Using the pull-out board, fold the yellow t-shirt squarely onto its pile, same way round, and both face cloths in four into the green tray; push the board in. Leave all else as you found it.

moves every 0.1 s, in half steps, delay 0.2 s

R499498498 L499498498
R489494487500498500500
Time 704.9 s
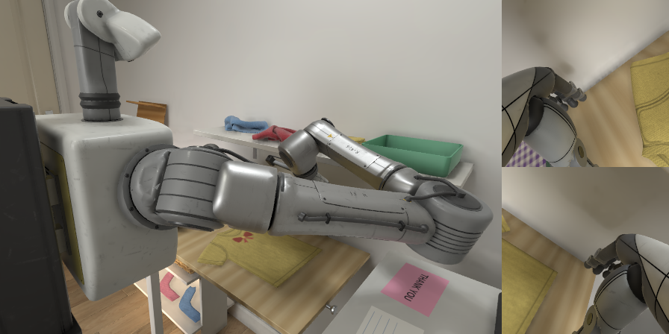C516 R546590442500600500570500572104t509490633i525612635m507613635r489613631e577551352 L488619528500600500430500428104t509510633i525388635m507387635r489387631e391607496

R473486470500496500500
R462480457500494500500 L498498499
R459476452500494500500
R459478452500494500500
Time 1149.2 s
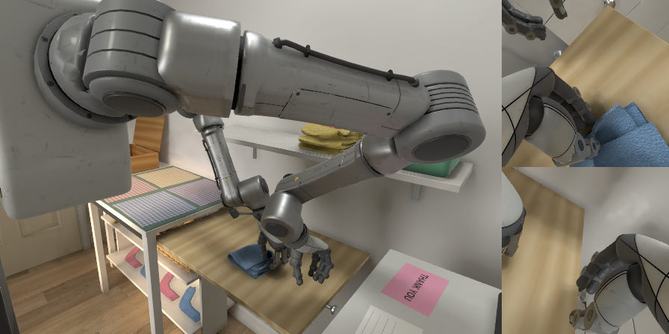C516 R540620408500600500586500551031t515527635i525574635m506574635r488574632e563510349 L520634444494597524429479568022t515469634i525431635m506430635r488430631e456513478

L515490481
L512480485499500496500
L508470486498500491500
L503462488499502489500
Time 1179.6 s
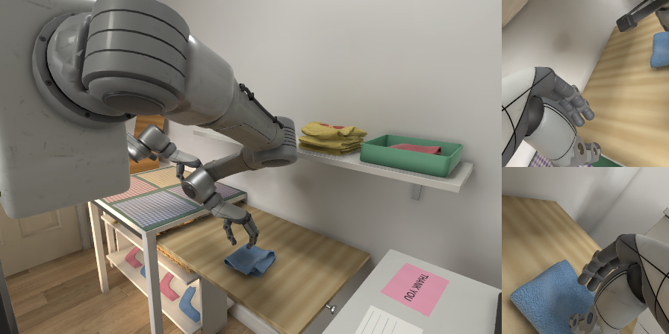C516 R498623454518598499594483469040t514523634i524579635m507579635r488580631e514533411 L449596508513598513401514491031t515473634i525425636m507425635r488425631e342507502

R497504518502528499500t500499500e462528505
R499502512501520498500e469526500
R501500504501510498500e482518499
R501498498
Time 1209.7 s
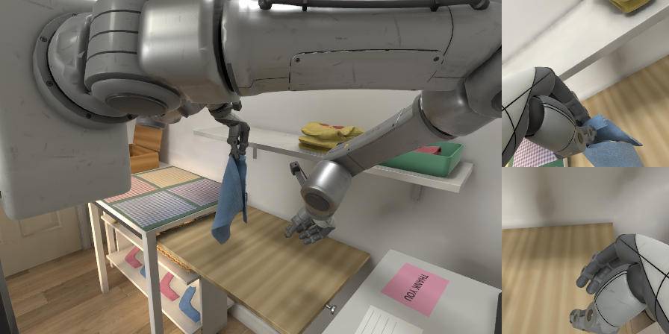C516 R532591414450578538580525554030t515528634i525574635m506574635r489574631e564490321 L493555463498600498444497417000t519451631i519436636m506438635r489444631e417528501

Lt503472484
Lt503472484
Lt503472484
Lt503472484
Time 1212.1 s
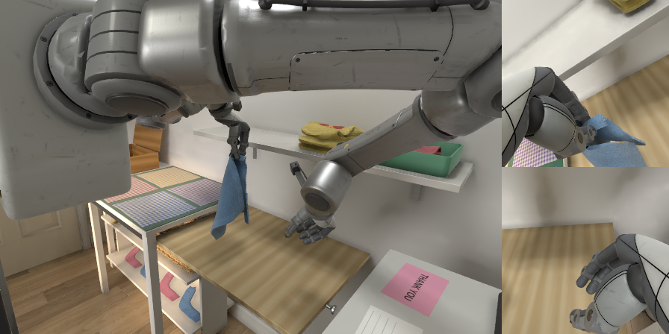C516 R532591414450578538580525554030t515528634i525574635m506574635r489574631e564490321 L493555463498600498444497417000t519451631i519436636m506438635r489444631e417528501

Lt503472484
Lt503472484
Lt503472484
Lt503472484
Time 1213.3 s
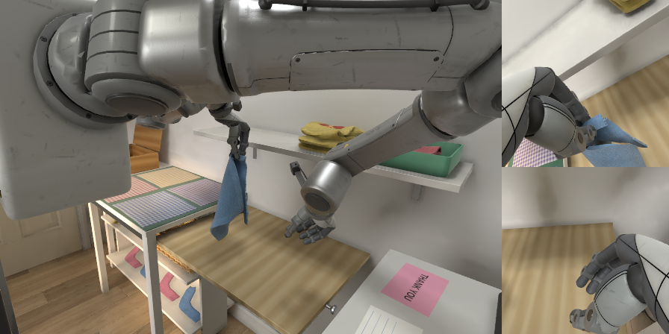C516 R532591414450578538580525554030t515528634i525574635m506574635r489574631e564490321 L493555463498600498444497417000t519451631i519436636m506438635r489444631e417528501

Lt503472484
Lt503472484
Lt503472484
Lt503472484
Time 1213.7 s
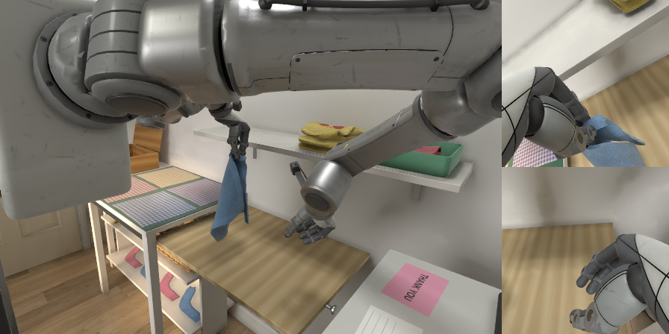C516 R532591414450578538580525554030t515528634i525574635m506574635r489574631e564490321 L493555463498600498444497417000t519451631i519436636m506438635r489444631e417528501

Lt503472484
Lt503472484
Lt503472484
Lt503472484
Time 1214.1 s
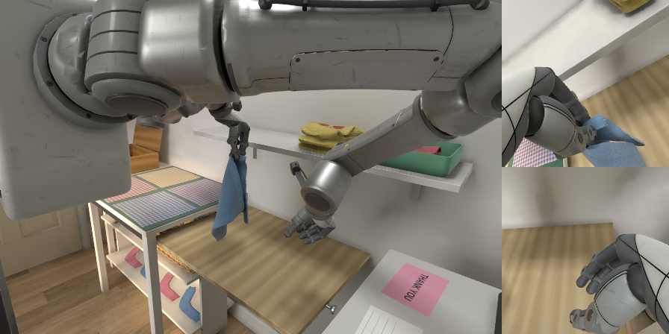C516 R532591414450578538580525554030t515528634i525574635m506574635r489574631e564490321 L493555463498600498444497417000t519451631i519436636m506438635r489444631e417528501

Lt503472484
Lt503472484
Lt503472484
Lt503472484
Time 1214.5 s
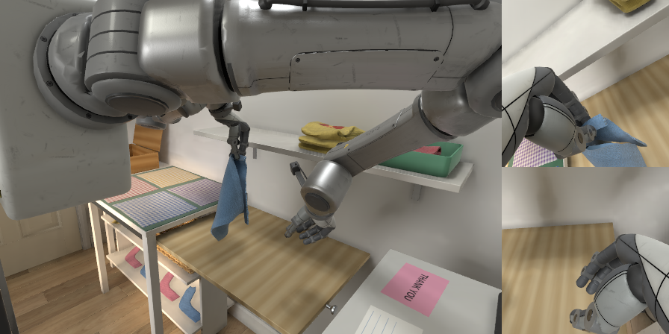C516 R532591414450578538580525554030t515528634i525574635m506574635r489574631e564490321 L493555463498600498444497417000t519451631i519436636m506438635r489444631e417528501

Lt503472484
Lt503472484
Lt503472484
Lt503472484
Lt503472484
Lt503472484
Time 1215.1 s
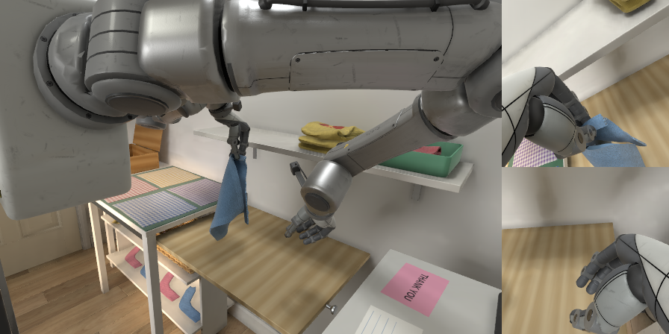C516 R532591414450578538580525554030t515528634i525574635m506574635r489574631e564490321 L493555463498600498444497417000t519451631i519436636m506438635r489444631e417528501

Lt503472484
Lt503472484
Lt503472484
Lt503472484
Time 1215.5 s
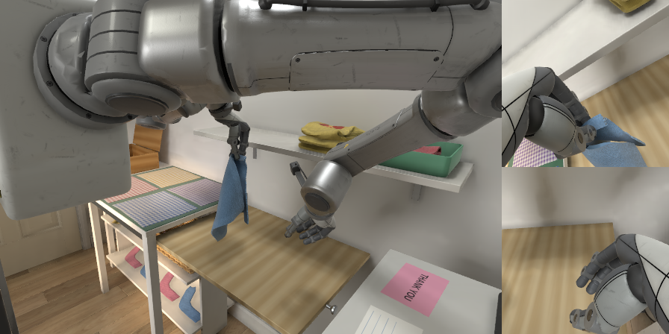C516 R532591414450578538580525554030t515528634i525574635m506574635r489574631e564490321 L493555463498600498444497417000t519451631i519436636m506438635r489444631e417528501

Lt503472484
R493500504502500501500 L496498499500498500500t503472484e501490502
R485504517 L494498498500490500500t503472484e506472508
R479508526503500503500 L492498500500484500500t503472484e509456513
R477510531503500503500 L491498502500482500500t503472484e511450513
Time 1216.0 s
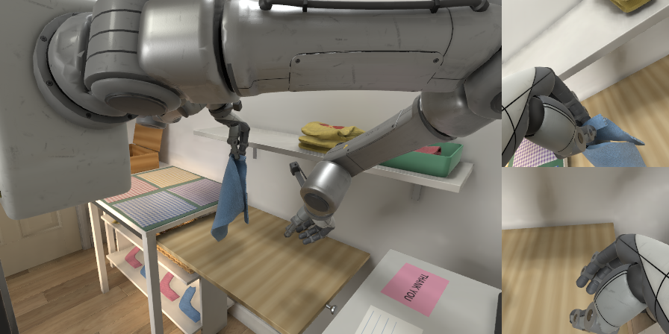C516 R532592414450578538580525554030t515528634i525574635m506574635r489574631e564491321 L493555463498600498445497416000t519451631i519436636m506438635r489444631e417527501

R477510531505502503500e501540519 L489498501500480500500t503472484e512448511
R477510531e499548512 L490498499500480500500t503472484e512450509
R476510529506502502500e499550510 L490498499502480501500t503472484e513450507
R476510529e497542518 L490498499502482501500t503472484e513456505
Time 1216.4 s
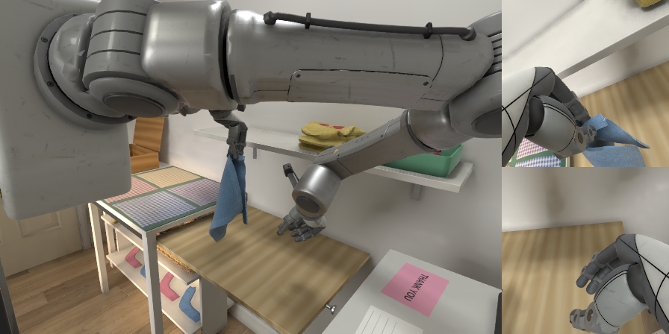C516 R528594421448575540580525555030t515528634i525574635m506574635r489574631e565497325 L491555463498600498457497410000t519451631i519436636m506438635r489444631e419518503

R475510531505500503500 L490496499501480498500t503472484e514458502
R477510533505502503500 L491498502501480498500t503472484e515462500
R477510533505502503500 L491498502500480500500t503472484e512462501
R477510531 L490498499500482500500t503472484e516466496
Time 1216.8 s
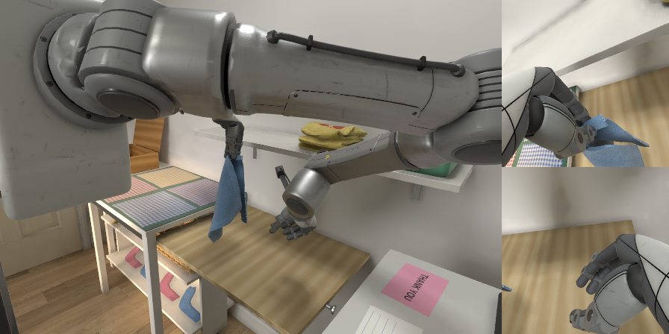C516 R523596428447573543580525555030t515528634i525574635m506574635r489574631e564505328 L490555463500600499470499405000t519451631i519436636m506438635r489444631e422509504

R478510529504502501500e493542519 L490496499502482501500t503472484e515466498
R476510529505502503500e491550512 L490498499502482501500t503472484e514468495
R476510529e490546514 L490498499500480500500t503472484e515470498
R477510531506500502500e492534525 L490498499500480500500t503472484e514472495
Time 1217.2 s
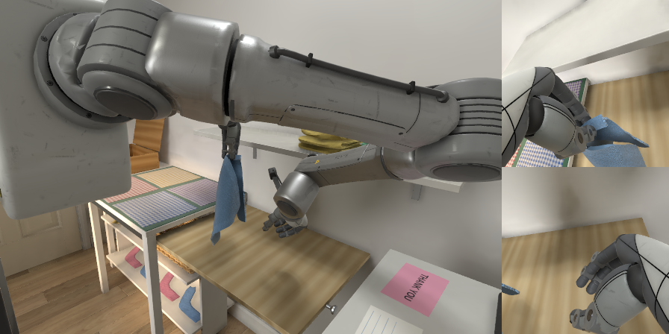C516 R519599434446571546580525555030t515528634i525574635m506574635r489574631e563512332 L488555463500600499483499401000t519451631i520436636m506438635r489444631e425501504

R477512531506500502500e491532527 L490498499500480500500t503472484e514476495
R477510531503502503500 L490498499502480501500t503472484e512478495
R475510531503502503500 L492498500502480501500t503472484e514478495
R475510531505502503500 L492498500500482500500t503472484e509480496
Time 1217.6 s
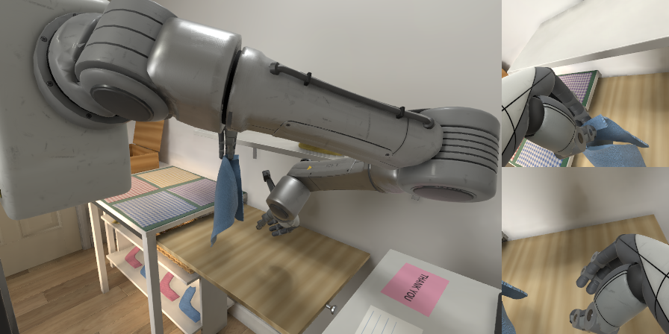C516 R515601441445568548579525556030t515528634i525574635m506574635r489574631e562520336 L487555463500600500498500400000t519451631i520436636m506438635r489444631e428495503

R481508526e486532515 L492496500500484500500t503472484e507484496
Re490522506 Lt503472484e505492497
Lt503472484
Lt503472484
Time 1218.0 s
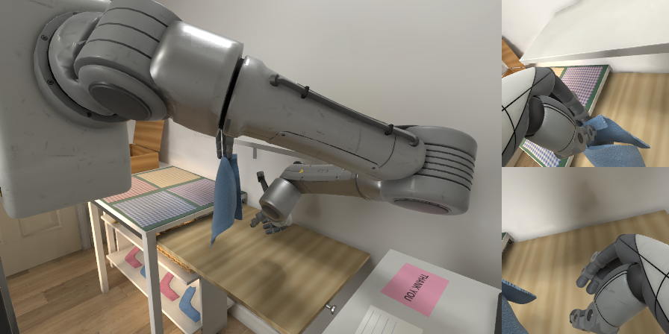C516 R511604447444566550579525555030t515528634i525574635m506574635r489574631e559527340 L486555463500600500510500400000t519451631i520436636m506438635r489444631e430491502

Lt503472484
Lt503472484
Lt503472484
R496498501 Lt503472484
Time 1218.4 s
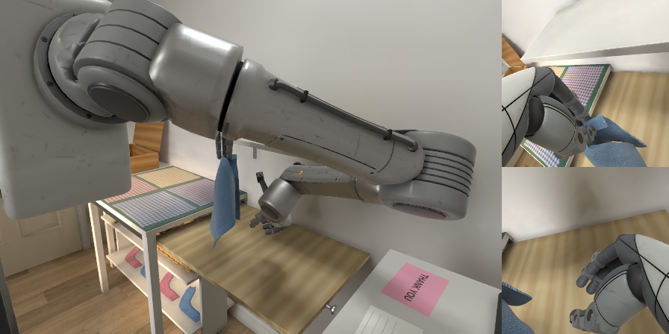C516 R511603447444566550580525555030t515528634i525574635m506574635r489574631e559528340 L486555463500600500510500401000t519451631i520436636m506438635r489444631e430491502

Lt503472484
R496498501 Lt503472484
Lt503472484
Lt503472484
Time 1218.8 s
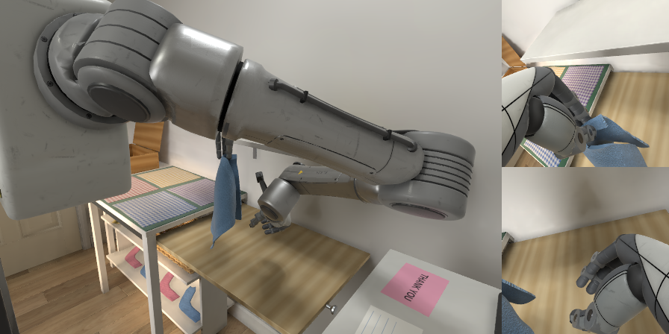C516 R511603447444566550580525555030t515528634i525574635m506574635r489574631e559528340 L486555463500600500510500400000t519451631i520436636m506438635r489444631e430491502

Lt503472484
Lt503472484
Lt503472484
Lt503472484
Lt503472484
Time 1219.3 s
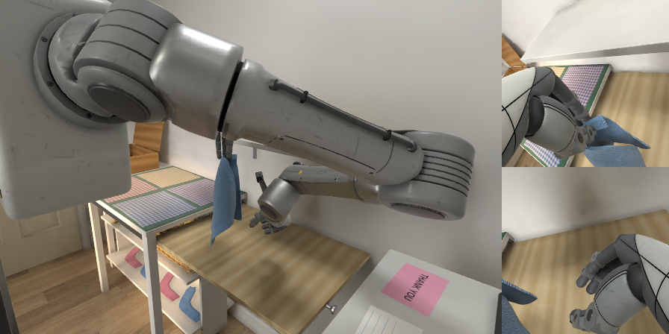C516 R511603447444566550580525555030t515528634i525574635m506574635r489574631e559528340 L486555463500600500510500400000t519451631i520436636m506438635r489444631e430491502

Lt503472484
Lt503472484
Lt503472484
Lt503472484
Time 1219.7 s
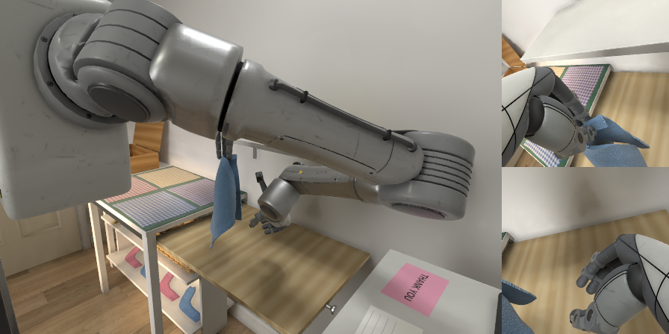C516 R511603447444566550580525555030t515528634i525574635m506574635r489574631e559528340 L486555463500600500510500400000t519451631i520436636m506438635r489444631e430491502

Lt503472484
Lt503472484
Lt503472484
Lt503472484
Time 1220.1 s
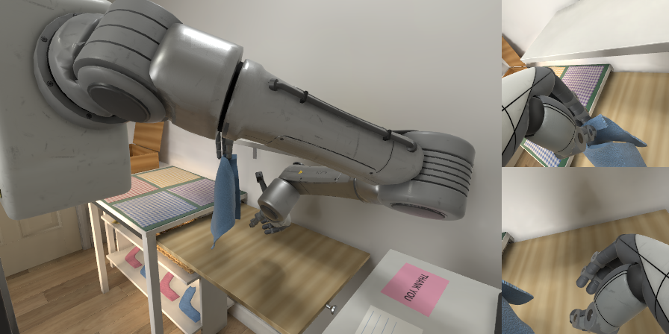C516 R511603447444566550580525555030t515528634i525574635m506574635r489574631e559528340 L486555463500600500510500400000t519451631i520436636m506438635r489444631e430491502

Lt503472484
Lt503472484
Lt503472484
Lt503472484
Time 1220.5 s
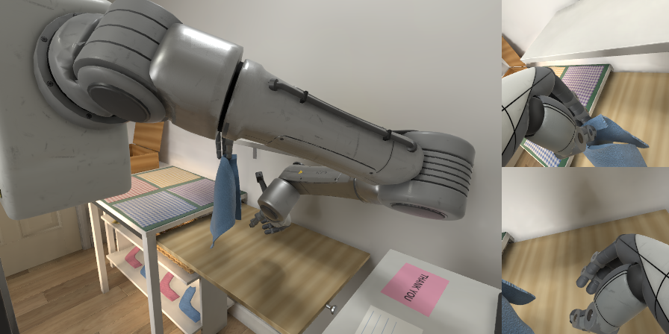C516 R511603447444566550580525555030t515528634i525574635m506574635r489574631e559528340 L486555463500600500510500400000t519451631i520436636m506438635r489444631e430491502

Lt503472484
Lt503472484
Lt503472484
Lt503472484
R492500506 Lt503472484
R482502520 Lt503472484
R473504534 Lt503472484
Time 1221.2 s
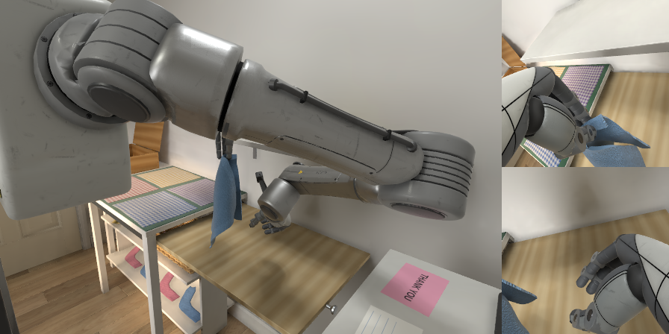C516 R511603447444566550580525555030t515528634i525574635m506574635r489574631e559528340 L486555463500600500510500400000t519451631i520436636m506438635r489444631e430491502

R467506541 Lt503472484
R467506541 Lt503472484
R470506538 Lt503472484
R471506534 Lt503472484
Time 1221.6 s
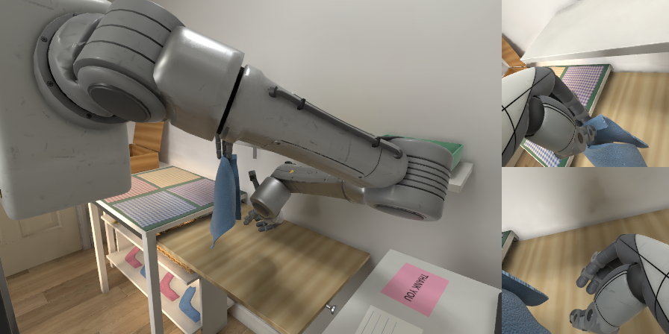C516 R505605454444566550579525555030t515528634i525574635m506574635r489574631e557532347 L486555463500600500510500400000t519451631i520436636m506438635r489444631e430491502

R473508532 Lt503472484
R474508528 Lt503472484
R479508526e485510533 Lt503472484
R480508522e488508530 Lt503472484
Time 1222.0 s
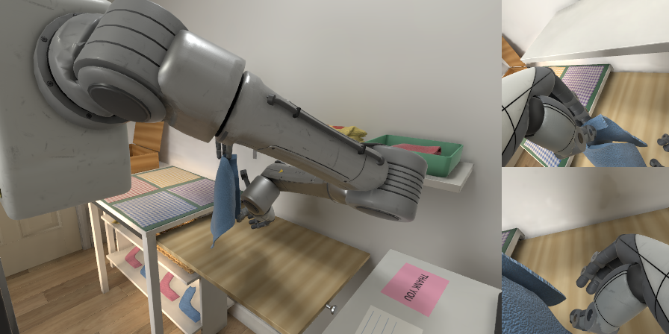C516 R500607462444566550579525555030t515528634i525574635m506574635r489574631e553536354 L486555463500600500510500400000t519451631i520436636m506438635r489444631e430491502

R480506520e489506528 Lt503472484
R483504518 Lt503472484
R483500516 L499498498t503472484
R488500513 Lt503472484
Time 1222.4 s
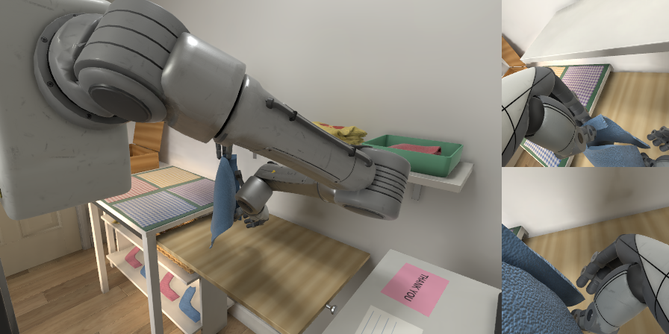C516 R496609467444566550579525555030t515528634i525574635m506574635r489574631e551539360 L486555463500600500510500400000t519451631i520436636m506438635r489444631e430491502

R492498506 Lt503472484
R496498501 Lt503472484
Lt503472484
Lt503472484
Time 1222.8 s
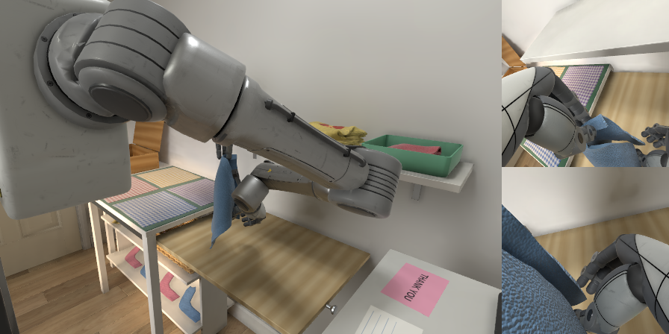C516 R494609469444566550580525555030t515528634i525574635m506574635r489574631e549540363 L486555463500600500510500400000t519451631i520436636m506438635r489444631e431491502

Lt503472484
Lt503472484
Lt503472484
Lt503472484
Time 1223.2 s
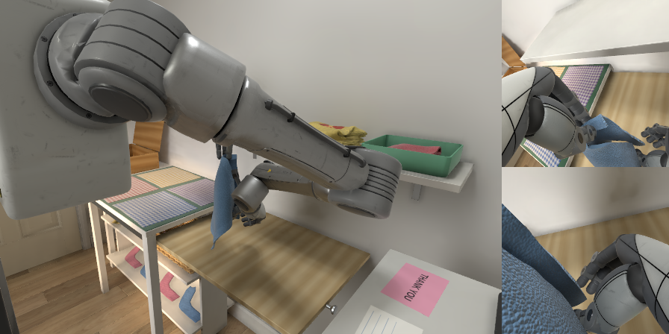C516 R494609469444566550580525555030t515528634i525574635m506574635r489574631e549540363 L486555463500600500510500400000t519451631i520436636m506438635r489444631e431491502

Lt503472484
Lt503472484
Lt503472484
Lt503472484
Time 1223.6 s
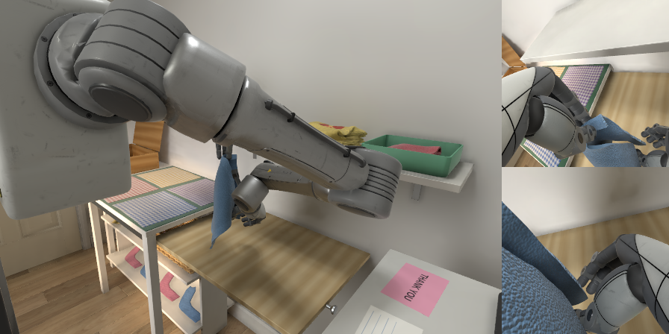C516 R494609469444566550580525555030t515528634i525574635m506574635r489574631e549540363 L486555463500600500510500400000t519451631i520436636m506438635r489444631e431491502

Lt503472484
Lt503472484
R498498499t500501500i500499500m500499500r500499500 Lt503472484
R495498503 Lt503472484
R490496506t500502500i500498500m500498500r500498500 Lt503472484
R489494510t500503500r500496500 Lt503472484
R490494508t500501500r500499500 Lt503472484
R493496504r500501500 Lt503472484
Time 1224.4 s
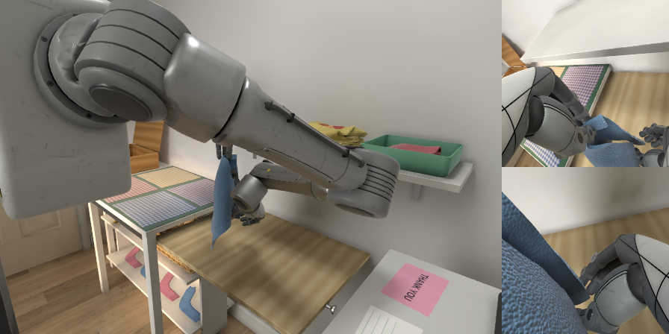C516 R493609470444566550579525555027t515529634i525572635m506572635r489572631e549540364 L486555463500600500510500400000t519451631i520436636m506438635r489444631e431491502

Rt500499500 Lt503472484
Lt503472484
Rt500502500i500498500m500498500r500498500 Lt503472484
Rt501505500i500495500m500495500r500495500 Lt503472484
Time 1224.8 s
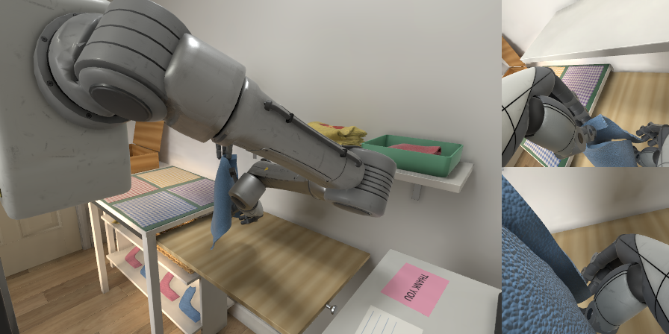C516 R492608471444566550580525555026t515530634i525572635m506572635r489572631e548540366 L486555463500600500510500400000t519451631i520436636m506438635r489444631e431491502

Ri500495500m500495500r500495500 Lt503472484
Rt501504500i500495500m500495500r500495500 Lt503472484
Rt501504500i500495500m500495500r500495500 Lt503472484
Rt501504500i500495500m500495500r500495500 Lt503472484
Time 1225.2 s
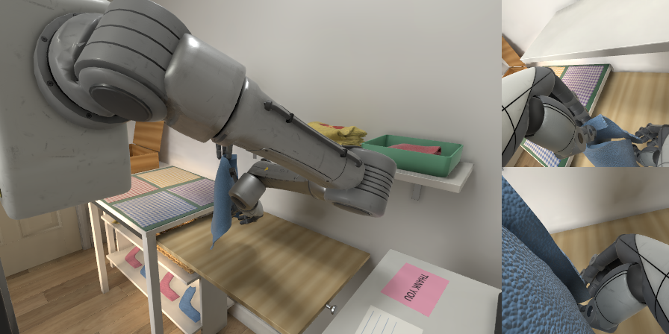C516 R492608471444566550580525555017t516534634i525567635m506567635r489568631e548540366 L486555463500600500510500400000t519451631i520436636m506438635r489444631e431491502

Rt501504500i500495500m500495500r500495500 Lt503472484
Rt501504500i500494500m500495500r500495500 Lt503472484
Rt501504500i500494500m500495500r500494500 Lt503472484
Rt501504501i500494500m500494500r500494500 Lt503472484
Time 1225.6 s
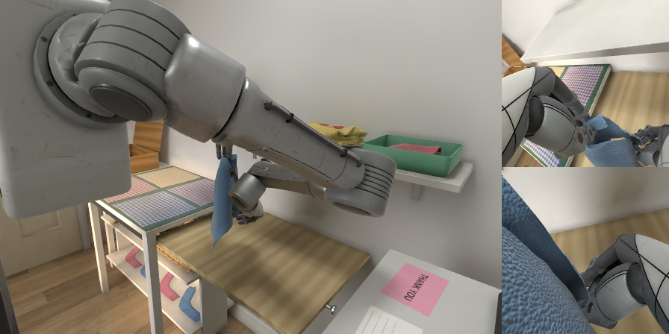C516 R492608471444566550580525555005t517539634i525561636m506560636r489561632e548540366 L486555463500600500510500400000t519451631i520436636m506438635r489444631e431491502

Rt501505500i500493499m500494500r500494500 Lt503472484
Rt501504499m500493499r500495500 Lt503472484
Rt502520493i497488495m500492496 Lt503472484
Rt505536485i494481492m499488493 Lt503472484
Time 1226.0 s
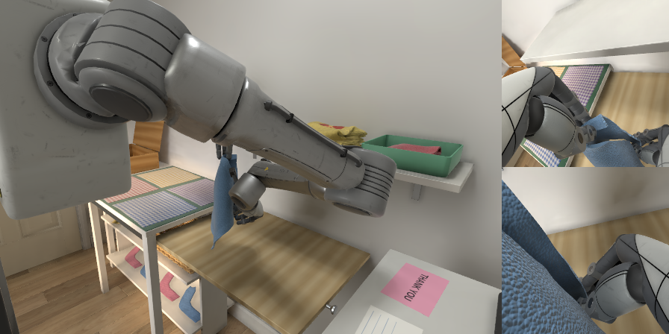C516 R492608471444566550580525555002t516539636i526556636m507557637r489554632e548540366 L486555463500600500510500400000t519451631i520436636m506438635r489444631e431491502

Rt507546476i492475488m498485491 Lt503472484
Rt506545476 Lt503472484
Rt506545476 Lt503472484
Rt506544477 Lt503472484
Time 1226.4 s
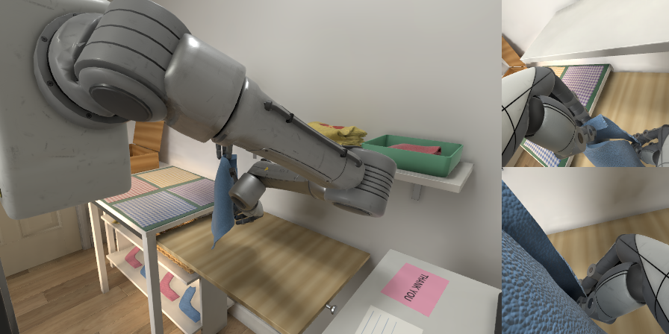C516 R492608471444566550580525555000t517540635i526554636m509556637r489551632e548540366 L486555463500600500510500400000t519451631i520436636m506438635r489444631e431491502

Rt506544477 Lt503472484
Rt506544477 Lt503472484
Rt506544477 Lt503472484
Rt506544477 Lt503472484
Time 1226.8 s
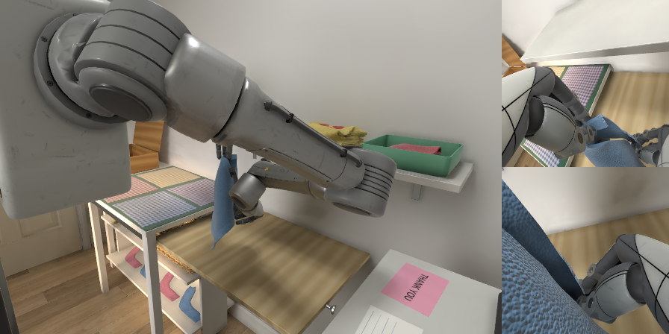C516 R492608471444566550580525555000t517541635i526554636m509555637r489551632e548540366 L486555463500600500510500400000t519451631i520436636m506438635r489444631e431491502

R503498497t506544476 L498498499500504500500t503472484
R513498489499498496500t506544476 L500500500500516500500t503472484e493474502
R522496481496496493500t506544477 L499500502501526498500t503472484e489454501
R527494476494496490500t506544477 L499500504501532498500t503472484e483450504
R529494475492496490500t506544476 L497502505500532500500t503472484e478462507
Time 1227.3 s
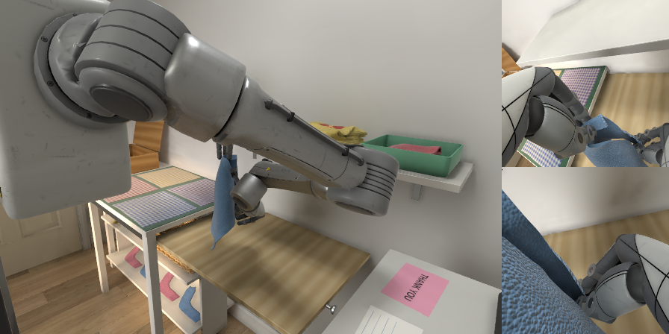C516 R494608470445567549580524556000t517541635i526554636m509555637r489551632e549539365 L486555464500600500503500400000t519451631i520436636m506438635r489444631e430489502

R530494473492494490500t506544476i492475487 L494504507500532500500t503472484
R532490473493494488500t506544476 L493504511500532500500t503472484
R530488471491494487500t506544476 L493506513501532498500t503472484
R528486470489494487500t506544477 L491508512501530498500t503472484
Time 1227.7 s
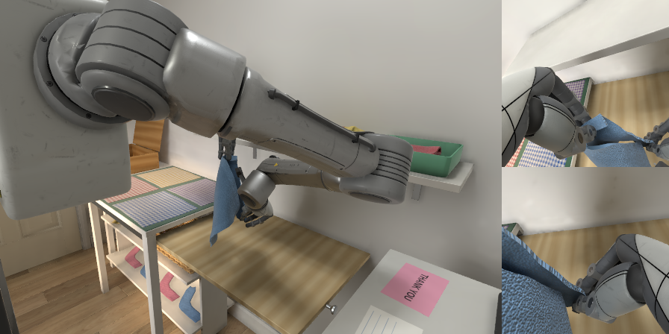C516 R501607464449574544579521557000t517542635i526555636m509556637r489551632e553533363 L486556465500600501480501402000t519451631i520436636m506439635r489444631e426481503

R528484470489494485500t506544477 L489512512501530498500t503472484
R527482468489492485500t506543477 L491516512500532500500t503472484
R527478468489492485500t506543477 L490516514500532500500t503472484
R527474468489492485500t506543477 L490518514502532501500t503472484
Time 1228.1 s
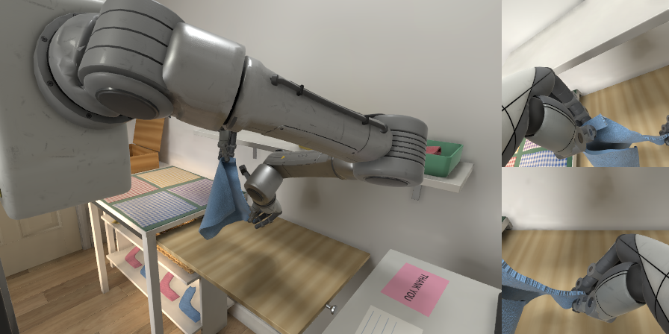C516 R507605458455581537579517559000t517542635i526555636m510556637r489551632e556525361 L484559468501600501458501409000t519451631i520436636m506439635r489444631e417483507

R525474469490492483500t506543477 L491520512502532499500t503472484
R523470469488492482500t506543477 L493524511501532498500t503472484
R520468470488492482500t506543477 L494524509501532498500t503472484
R515470475489494487500t506543477 L496520507500526500500t503472484
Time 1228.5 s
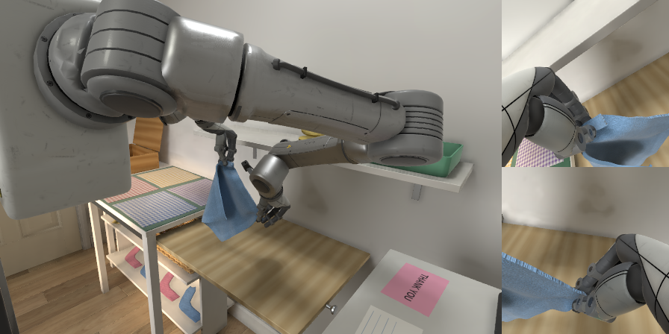C516 R514600451463588528577512562000t517542635i526555636m510556637r489551632e560516359 L483563471501600502438502421000t519451631i519436636m506439635r489444631e408485510

R508484484494496492500t506543477 L498510501500514500500t503472484
Rt506543477 Lt503472484
Rt506543477 Lt503472484
Rt506543477 Lt503472484
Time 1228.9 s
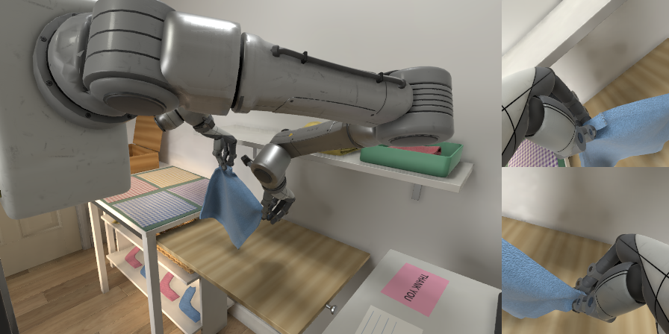C516 R517596447469593522576510565000t517542635i526555636m510556637r489551632e561508358 L482566472501600502427502432000t519451631i519436636m506439635r489444631e402488511

R498498499t506543477 Lt503472484
Rt506543477 Lt503472484
Rt506543477 Lt503472484
Rt506543477 Lt503472484
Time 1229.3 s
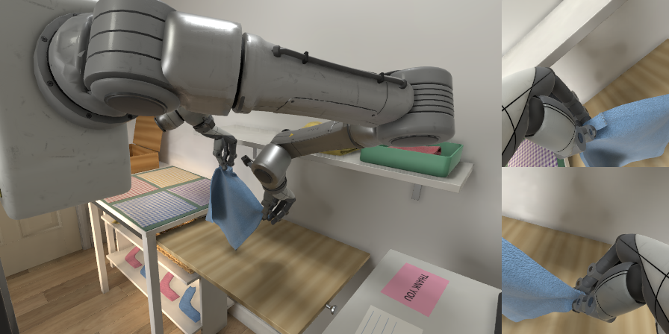C516 R517596447469593522576510565000t517542635i526555636m510556637r489551632e561508358 L483566472501600502427502431000t519451631i519436636m506439635r489444631e401488511

Rt506543477 Lt503472484
Rt506543477 Lt503472484
Rt506543477 Lt503472484
Rt506543477 Lt503472484
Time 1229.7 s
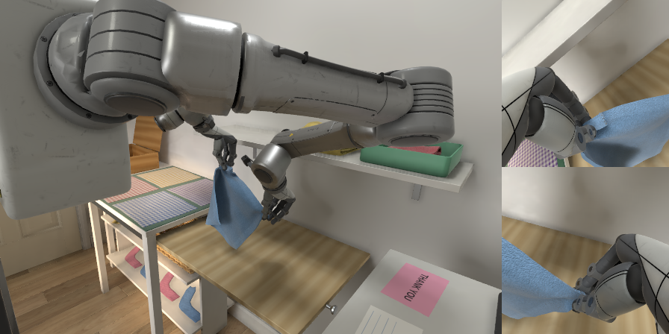C516 R517596447469593522576510565000t517542635i526555636m510556637r489551632e561508358 L482566472501600502427502431000t519451631i519436636m506439635r489444631e401488511

Rt506543477 Lt503472484
Rt506543477 Lt503472484
Rt506543477 Lt503472484
Rt506543477 Lt503472484
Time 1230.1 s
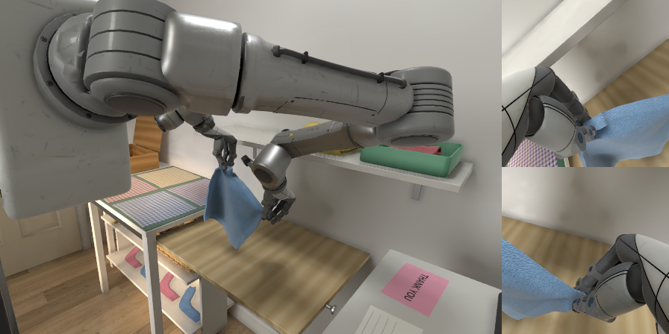C516 R517596447469593522576510565000t517542635i526555636m510556637r489551632e561508358 L482566472501600502427502431000t519451631i519436636m506439635r489444631e401488511

Rt506543477 Lt503472484
Rt506543477 Lt503472484
Rt506543477 Lt503472484
Rt506543477 Lt503472484
